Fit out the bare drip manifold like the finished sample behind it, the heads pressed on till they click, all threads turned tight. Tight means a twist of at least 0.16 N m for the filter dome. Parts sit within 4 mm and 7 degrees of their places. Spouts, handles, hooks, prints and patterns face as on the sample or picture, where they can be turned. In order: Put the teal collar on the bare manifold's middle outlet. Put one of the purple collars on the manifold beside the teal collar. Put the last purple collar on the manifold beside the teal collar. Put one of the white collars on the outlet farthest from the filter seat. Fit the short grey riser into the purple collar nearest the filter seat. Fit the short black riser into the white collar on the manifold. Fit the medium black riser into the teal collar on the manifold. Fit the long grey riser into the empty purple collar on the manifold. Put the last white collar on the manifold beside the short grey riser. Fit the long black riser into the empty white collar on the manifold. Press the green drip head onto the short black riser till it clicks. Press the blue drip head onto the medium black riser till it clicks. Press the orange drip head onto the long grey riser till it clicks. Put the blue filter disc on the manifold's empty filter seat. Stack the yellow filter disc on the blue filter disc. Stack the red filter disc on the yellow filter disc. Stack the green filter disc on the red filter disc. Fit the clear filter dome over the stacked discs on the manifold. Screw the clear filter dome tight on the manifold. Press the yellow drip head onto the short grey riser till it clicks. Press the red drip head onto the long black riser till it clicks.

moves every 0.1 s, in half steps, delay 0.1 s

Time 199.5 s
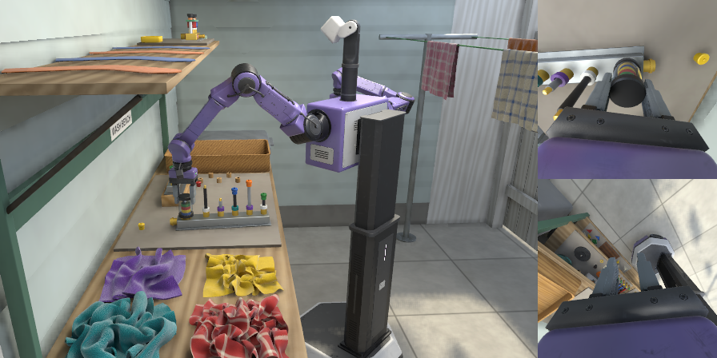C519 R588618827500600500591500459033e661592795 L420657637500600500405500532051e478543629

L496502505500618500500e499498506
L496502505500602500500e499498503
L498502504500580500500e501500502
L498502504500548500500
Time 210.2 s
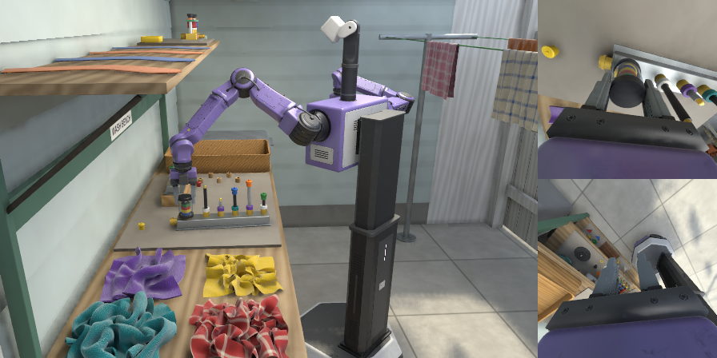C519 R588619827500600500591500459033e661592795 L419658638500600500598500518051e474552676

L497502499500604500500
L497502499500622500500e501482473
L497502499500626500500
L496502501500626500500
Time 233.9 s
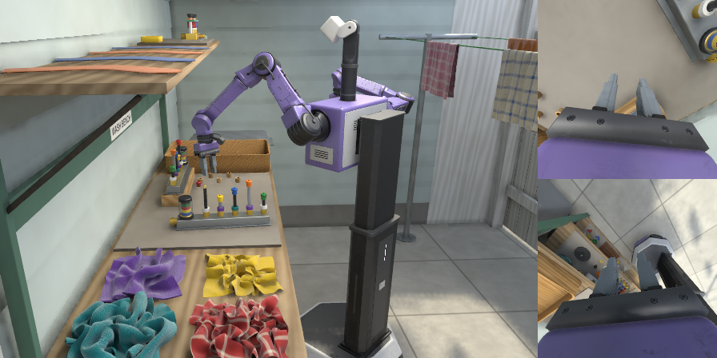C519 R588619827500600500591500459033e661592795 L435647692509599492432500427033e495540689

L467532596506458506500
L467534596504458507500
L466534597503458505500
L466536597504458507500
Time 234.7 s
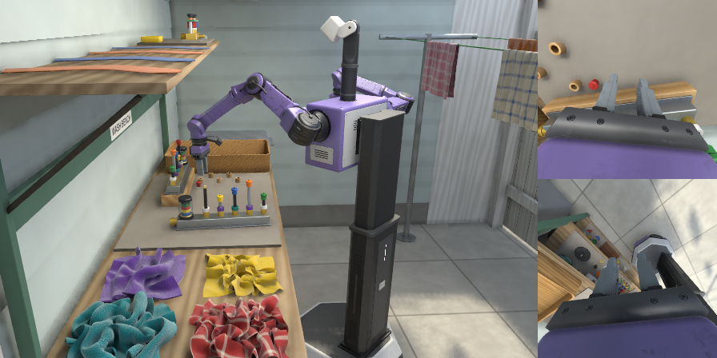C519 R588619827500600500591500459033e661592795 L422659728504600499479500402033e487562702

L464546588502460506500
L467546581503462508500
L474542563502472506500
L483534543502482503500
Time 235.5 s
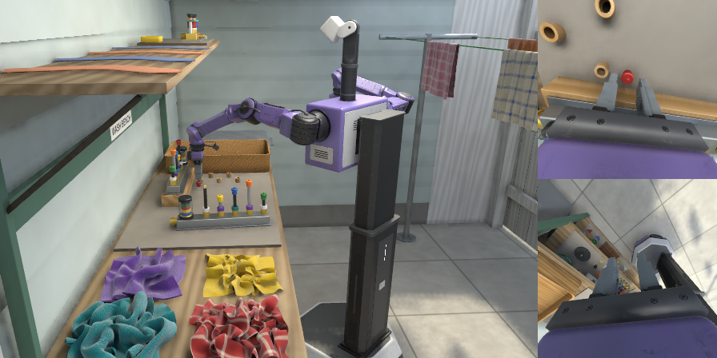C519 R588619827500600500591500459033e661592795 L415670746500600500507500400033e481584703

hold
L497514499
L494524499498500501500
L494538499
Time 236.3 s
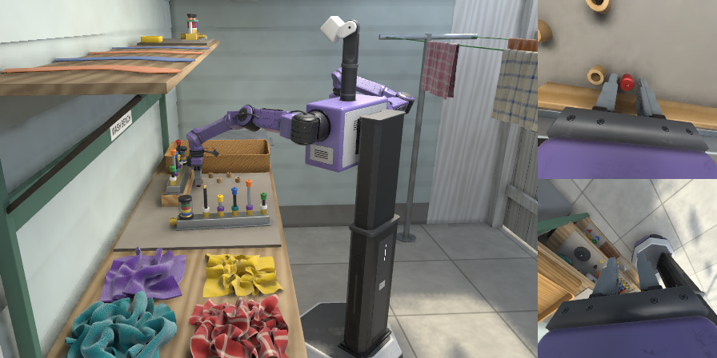C519 R588619827500600500591500459033e661592795 L414678745500600500507500400033e479592702

hold
hold
hold
L498502501500500500467
hold
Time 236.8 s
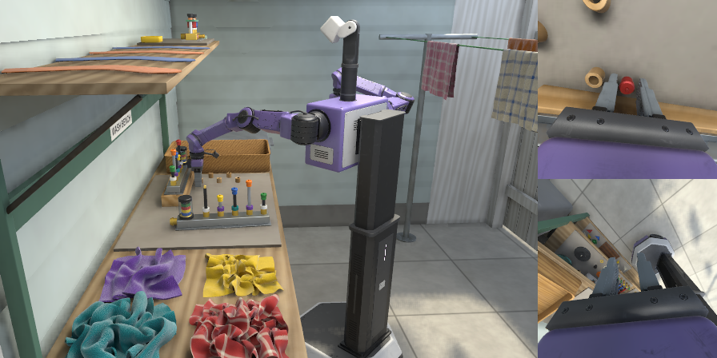C519 R588619827500600500591500459033e661592795 L414679745500600500506500400033e479593702

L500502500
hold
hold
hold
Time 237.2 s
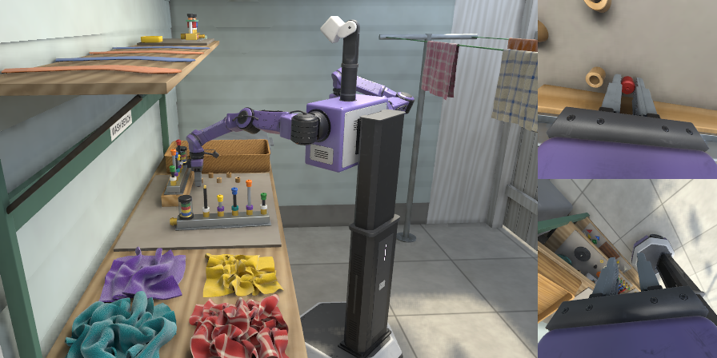C519 R588619827500600500591500459033e661592795 L414679745500600500507500400022e479593702

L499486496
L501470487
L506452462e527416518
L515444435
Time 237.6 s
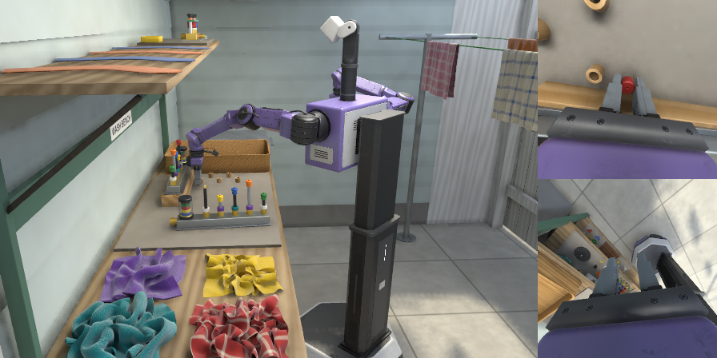C519 R588619827500600500591500459033e661592795 L415675743500600500506500400023e481586703

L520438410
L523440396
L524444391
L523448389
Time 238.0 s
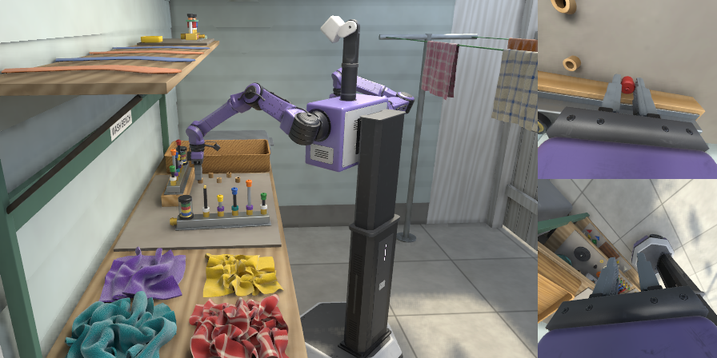C519 R588619827500600500591500459033e661591795 L419663725499600500506500400023e487564703

L525450388
L525452388e525428469
L526454387
L525456385
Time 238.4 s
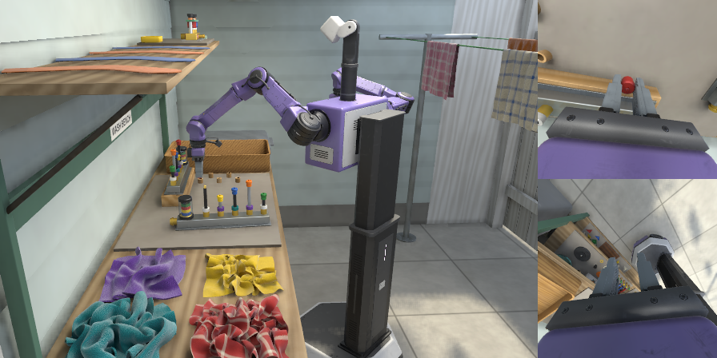C519 R588619827500600500591500459033e661592795 L423654705499600500506500400022e492550697

L525456385
L523458386
L523460386e517452457
L523460386e517456457
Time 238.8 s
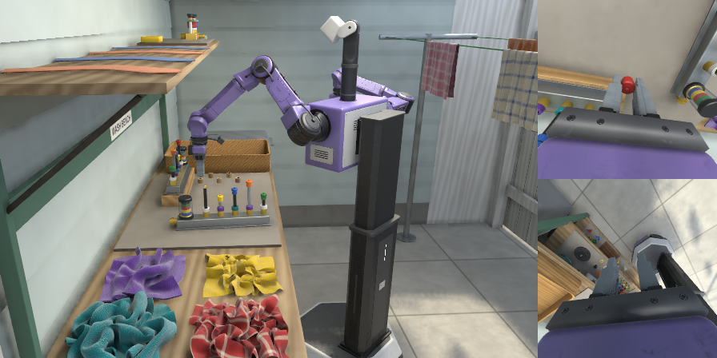C519 R588619827500600500591500459033e661592795 L428645684499600500506500400022e495539689

L525460385e516460456
L524462384e514462452
L524466384e511466452
L524468384e509470451
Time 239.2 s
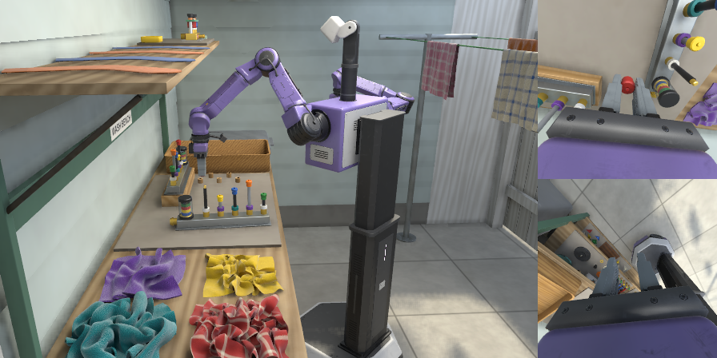C519 R588619827500600500591500459033e661592795 L433638663499600500506500400022e498532680

L522472388e507474452
L520476396e505480456
L516488418e500488467
L513500444e496494479
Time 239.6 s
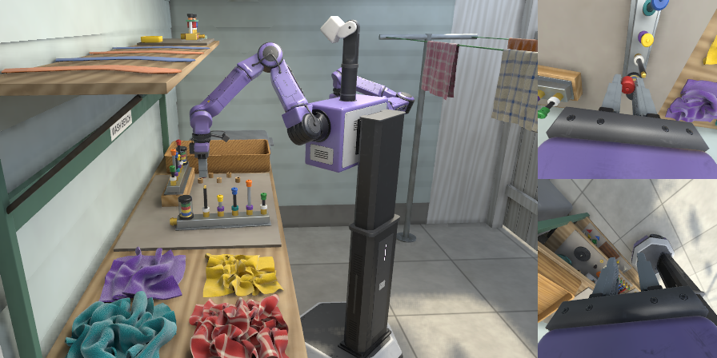C519 R588619827500600500591500459033e661592795 L437633644500600500506500400022e499528671

L506506472
hold
L499502498
hold
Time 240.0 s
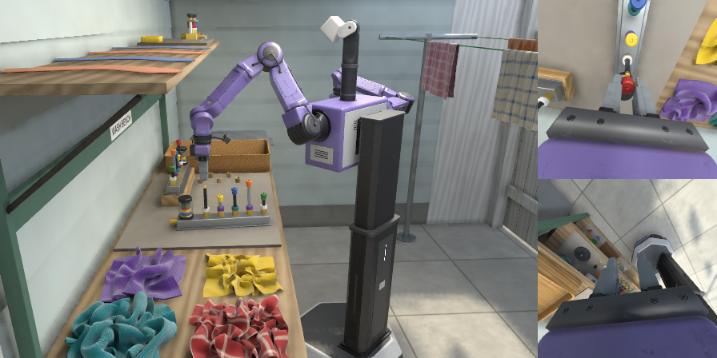C519 R588619827500600500591500459033e661592795 L438633640500600500506500400022e498528670

hold
L499516498501500502500
L499530498
L502536499
L500532500
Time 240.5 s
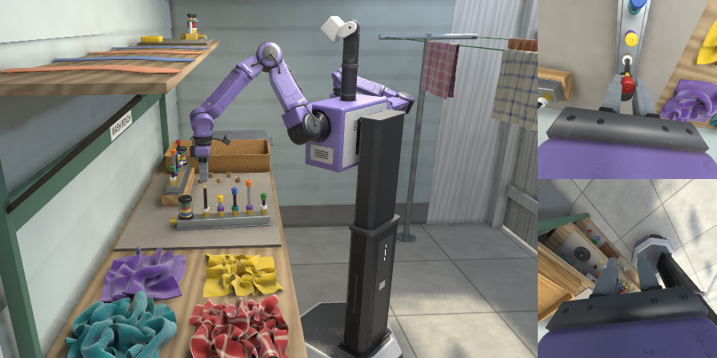C519 R588619827500600500591500459033e661592795 L438636640499600500506500400022e496529669

L502528499
L502528499
L503530501
L500532500
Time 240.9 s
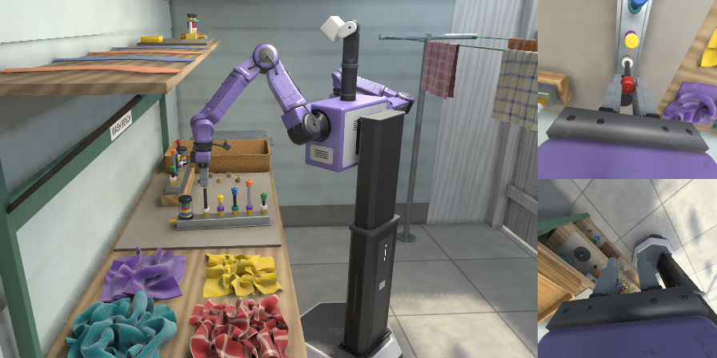C519 R588619827500600500591500459033e661592795 L438640640499600500506500400022e494530668

L500530500
hold
hold
L499522498
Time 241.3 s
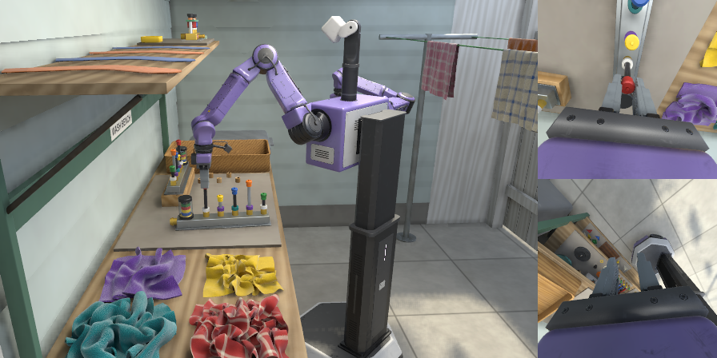C519 R589619827500600500591500459033e661592795 L438642640498600500506500400022e493530668

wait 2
L497512499
L497504499
L499502498
L500502500500500500511
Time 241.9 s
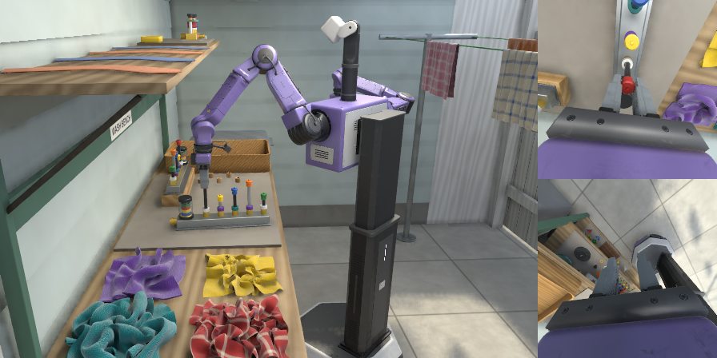C519 R588619827500600500591500459033e661592795 L438641640499600500506500400022e493530668

hold
L501498502
L500482500
L499464503501500502500
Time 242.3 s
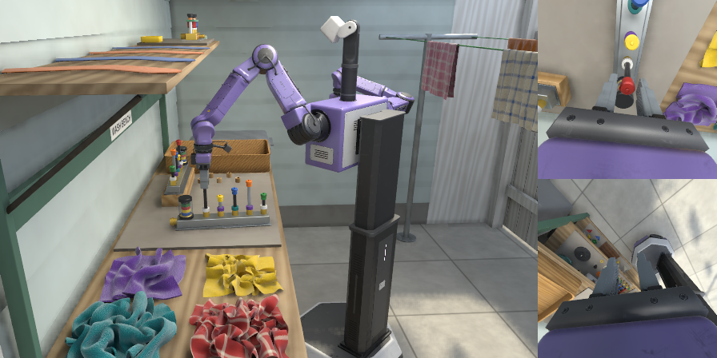C519 R588619827500600500591500459033e661592795 L438640640499600500506500400033e494529668

L501440523
L505424547e563482538
L510418577
L514428598499500498540
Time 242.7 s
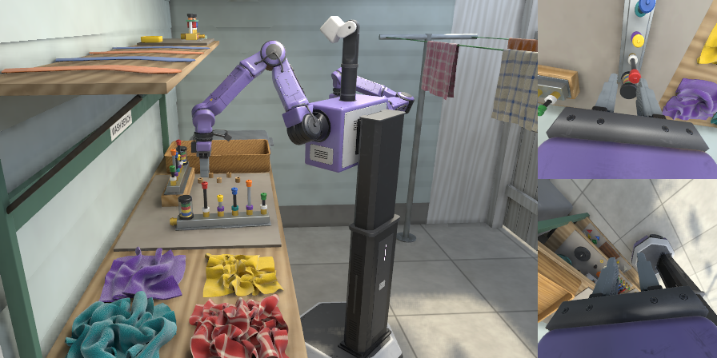C519 R588618827500600500591500459033e661592795 L439627647498600500506500400033e505526674

L515442610501500497540
L513458607501500497540
L510478584501500497517
L507496558
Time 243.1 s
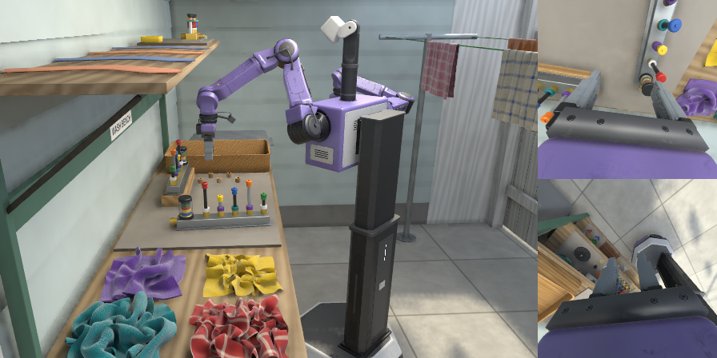C519 R588619827500600500591500459033e661592795 L441618666499600499506499400090e516526682

L504504531
hold
L499504503502500499500
hold
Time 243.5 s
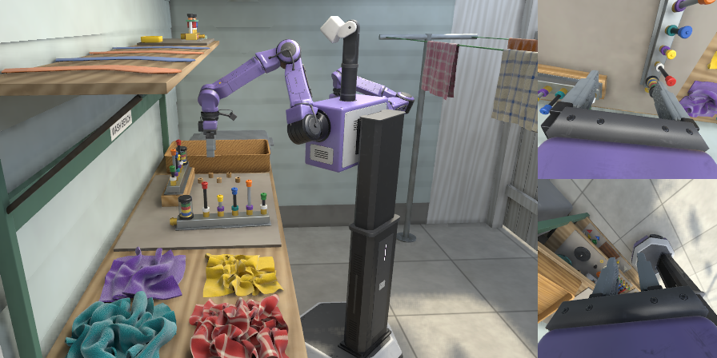C519 R588619827500600500591500459033e661592795 L442618670499600500506500400090e516527683

hold
hold
hold
hold
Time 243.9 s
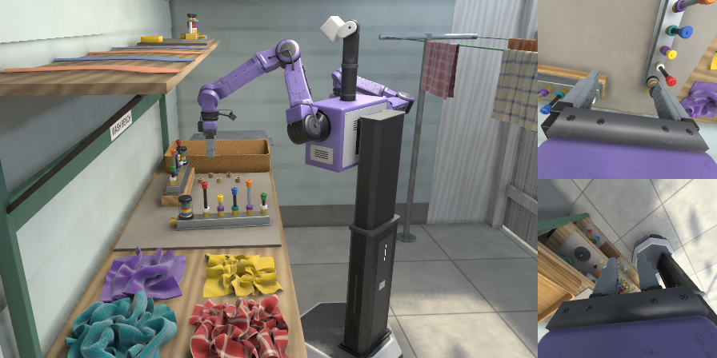C519 R588619827500600500591500459033e661592795 L442618670500600500506500400090e516526683

hold
hold
hold
hold
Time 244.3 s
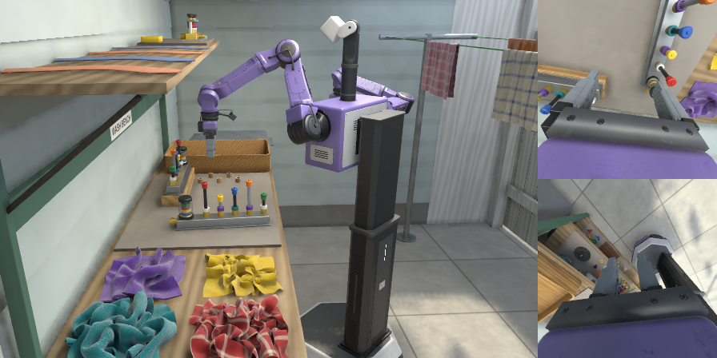C519 R588619827500600500591500459033e661592795 L442618670500600500506500400090e516526683

done
